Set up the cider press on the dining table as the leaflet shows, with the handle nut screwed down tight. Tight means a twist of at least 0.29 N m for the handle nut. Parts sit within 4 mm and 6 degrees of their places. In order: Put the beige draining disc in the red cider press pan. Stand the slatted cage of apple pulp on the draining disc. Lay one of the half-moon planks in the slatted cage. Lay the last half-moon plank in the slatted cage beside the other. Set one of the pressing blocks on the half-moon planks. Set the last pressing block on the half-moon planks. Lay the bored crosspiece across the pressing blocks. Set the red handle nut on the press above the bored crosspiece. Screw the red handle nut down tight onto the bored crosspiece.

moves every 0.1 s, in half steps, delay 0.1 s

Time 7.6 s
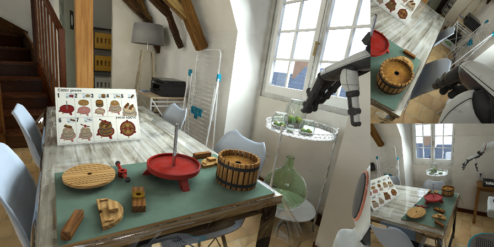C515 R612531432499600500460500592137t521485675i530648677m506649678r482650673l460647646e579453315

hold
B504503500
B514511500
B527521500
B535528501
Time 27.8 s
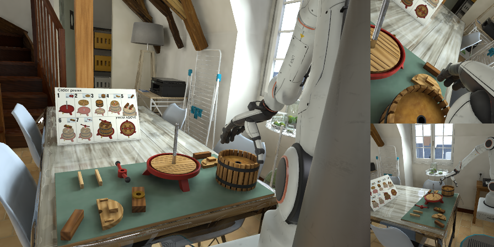C515 R560583469500600500452500588137t522464664i530668664m506669665r482670659l460666631e563458361

R500538500
R500532500
R499524497
R501514498
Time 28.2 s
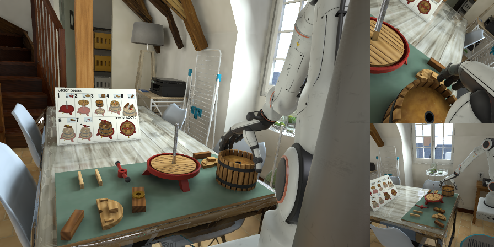C515 R559590469500600500452500588137t522464664i530668664m506669665r482670659l460666631e564460365

R501504498
hold
hold
Rt500503501i500497502m500497502r500497502l500496504
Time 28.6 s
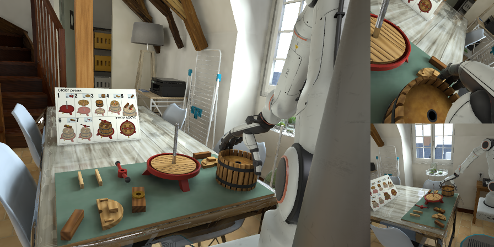C515 R560592469500600500452500588137t522464664i530668664m506669665r482670659l460666631e565460366

Rt500505503i500495504m500495504r500495504l500494505
Ri500495504m500495504r500495504l500494505
Ri500495504m500495504r500495504l500496504
Ri500495504m500495504r500495504l500496503
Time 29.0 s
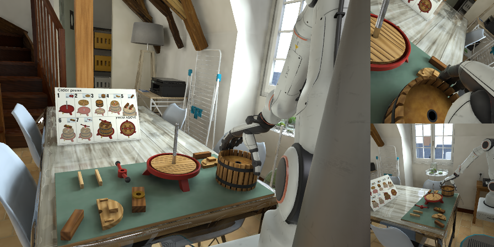C515 R560592469500600500452500588137t522469667i530663668m506663670r482664664l460659637e565460366

Rt500501501i500500499m500495504r500495504l500495504
Rt500504502i500500499m500494503r500494503l500494504
Rt500505502m500494503r500494503l500493505
Rt500504502m500499500r500495503l500492505
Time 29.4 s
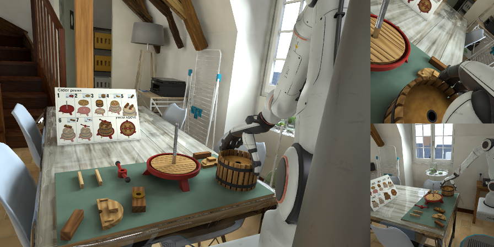C515 R559592469500600500452500588137t522474669i530663668m506659673r482656669l460650644e565460366

Rt500503502r500496503l500496503
Rt500504503r500495503l500498501
Rt500504503r500500499l500497502
Rt500504503r500500499l500495503
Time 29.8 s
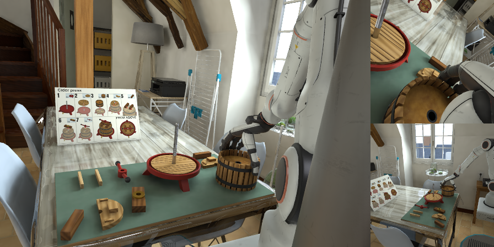C515 R560592469500600500452500588137t521478672i530663668m506659673r482654670l461643648e565460366

Rt500504502l500496502
Rt500512503i499495502m500495501l500510494
Rt501526505i499489504m500491502r500498501l499513492
Rt500533505i499484505m500488502r500496501
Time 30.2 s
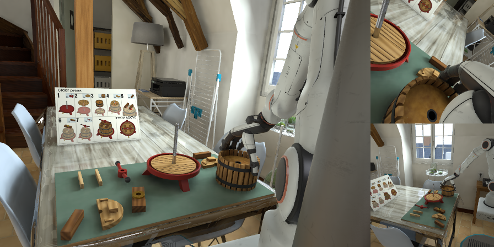C515 R560592469500600500452500588137t522483673i530661668m506659673r482655670l461648645e565460366

Rt500528504i500485505m500487502r501495501
hold
Rr501495501
Rr501495502
R501496498
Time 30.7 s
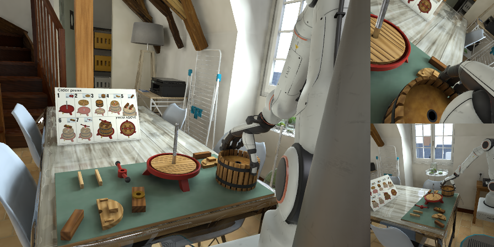C515 R560592469499600500452499588137t522484673i530659669m506659673r482654670l461648645e565460366

R498486499
R498474499t499527504r500497500
R500458500500502500500
R500440500
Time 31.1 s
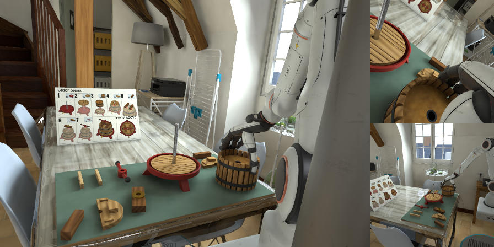C515 R559589469499600500453500588137t522484673i531659669m506658673r481653670l461648645e564459364

R498422499501506498500i498488504r501494502
R496416500500508500500
R493410501502508501500
R487408499500506500500t497526504m501487502r502496501
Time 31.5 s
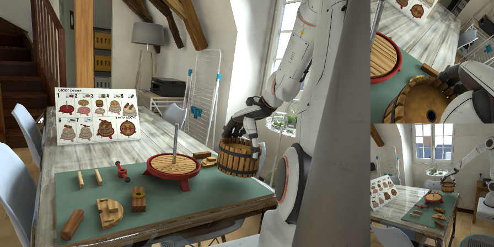C515 R559574469499600500457500590137t522485674i531659669m505658673r481653671l461648645e562456354

R479398500500508500500
R472392500500510500500
R462390499501510498500
R450392499501510498500
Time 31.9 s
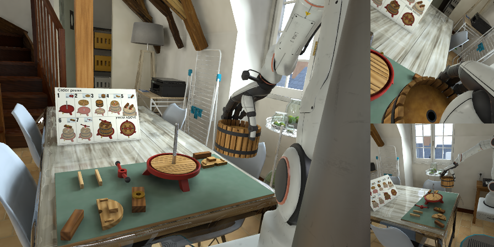C515 R553553469500600500464500593137t522484673i531659669m506658673r482653670l461648645e559454343

R436402500502510501500
R425412499502508501500
R411428498502508501500
R406442500502510501500i498489504r502495502
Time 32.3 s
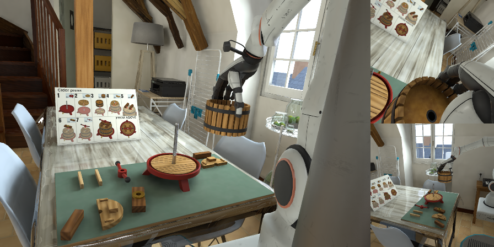C515 R534536469500600500472500596137t521484673i531659669m506658673r482653670l461648645e557453337

R400456498499510502500
R400462498501508503500
R407470498502508501500r502498500
R414476497502508501500
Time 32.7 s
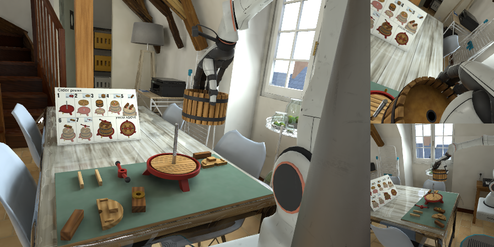C515 R516530468500600499479501598137t521484673i531659670m506658673r482654671l461648645e556453338

R425482499502506501500
R434486499501504503500r501494501
R446496497501504503500
R455502498502504501500
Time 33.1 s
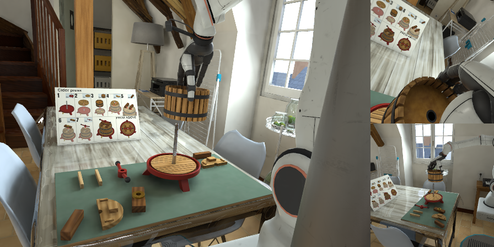C515 R499530468500600499484501599137t521484673i531659670m506658673r482653670l461648645e553454342

R471510498502502501500t497526504r502493502
R485510498502502501500
R497504498
hold
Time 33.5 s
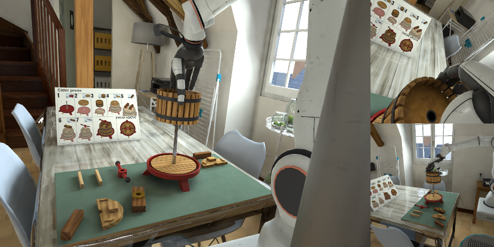C515 R496534468499600500485500599137t521484673i531659670m506658673r482653670l461648645e552454344

Ri497490503m501488502r502494502
hold
hold
Rm502487502r502496501
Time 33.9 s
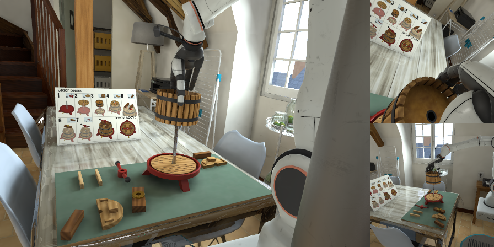C515 R496534468499600500485500599137t521484673i530659670m506658673r482653671l461648645e552454344

hold
R504488498
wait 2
R503490499
hold
R501494498503500499500
R501500498504500498500
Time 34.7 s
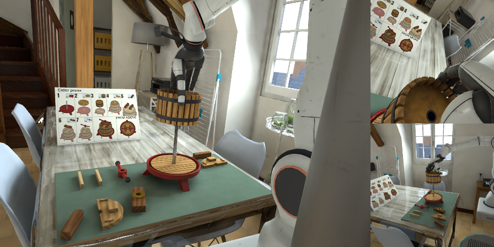C515 R496534468499600500485500599137t521484673i530659670m506658673r482653671l461648645e552454343

R501504498505500496500t498525504i497491503r501495501
R503504499
R504504498
R503504499r501494502
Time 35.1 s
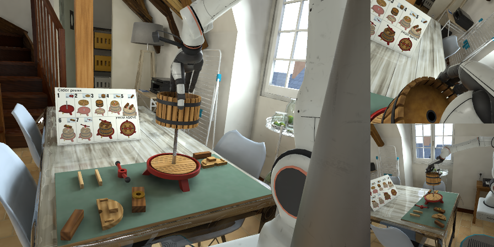C515 R497537468501600502485498599137t521484673i530659670m506658673r482653671l461648645e552454344

R501500498
R501494498
R502490497r502496501
hold
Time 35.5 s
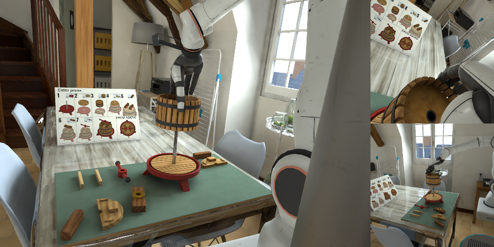C515 R497539468501600502485498599137t521484673i530659670m506658673r482653671l461648645e552454344

hold
R501506498
R501526498
R501546498
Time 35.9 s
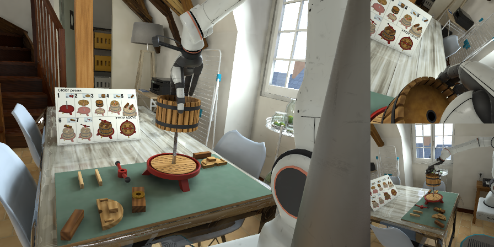C515 R496542468501600502485498599137t521484673i530659670m506658673r482653671l461648645e551454345

R503554499
R504562498
R504566498
R502566497
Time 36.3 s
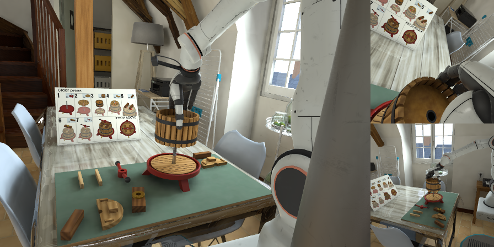C515 R497558468501600502485498599137t521484673i530659670m506658673r482653671l461648645e549455349

R501564498
R501552498i498492502r501494501
R501540498
R502526497
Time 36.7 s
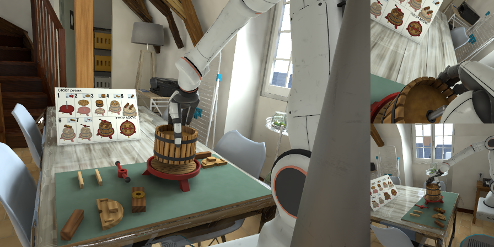C515 R497572468501600502485498599137t521484673i530659669m506658673r482653671l461648645e546457354

R502518497r502493502
R501514498
R501510498
R501502498
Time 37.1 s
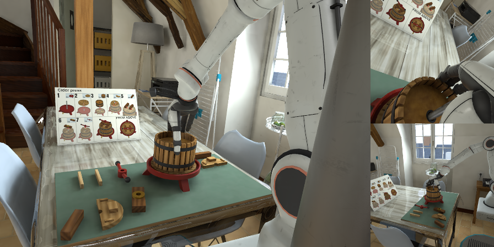C515 R496577468501600502485498599137t522484673i530659669m506658673r482653671l461648645e545458357

hold
hold
R504506498500500500500t498518503i498494502m501490502r501495502l499503498
Rt499506502i499498501m500497501r500498501l500501499
Rt500499500i500501500m500501500r500500499l500501500
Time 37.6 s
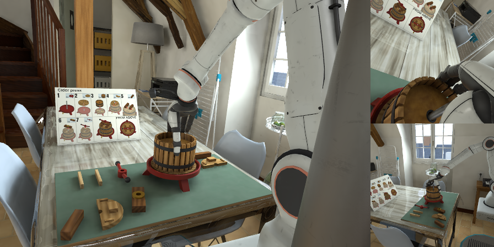C515 R496577468501600502485498599137t521483673i530659669m506658673r482653671l461647646e545458357

Rt500499499i500501499m500501499r500501499l500502499
Rt500499499i500502498m500502498r500502498l499504498
Rt500499499i500502498m500502498r500503498l500503498
Rt500494497i500507495m500506496r500508495l500507495
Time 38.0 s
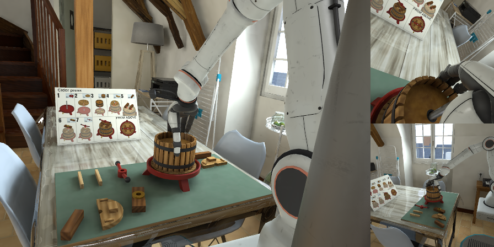C515 R497578468501600502485498599137t522481672i530662667m506661671r482656669l461649645e545458357

R501498498t502486493i500511491m500508493r501509494l500511492
Rt499487494i500509494m500506495r501510493l499515488
Rt499491495i500504498r500507495l499511491
R503496499t498497497i500499502l499506495
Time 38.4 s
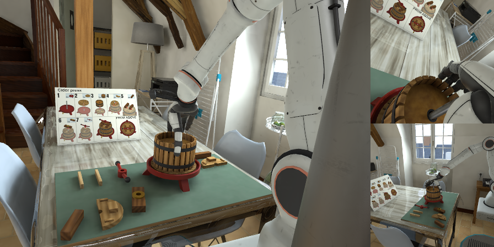C515 R497578468501600502485498599137t521466665i530672660m506668665r482668661l461662635e545458357

R503480499t500498498i500497503r500502499l499504496
R501460498i500496503
R498446495
R493442484501498498500l499503497
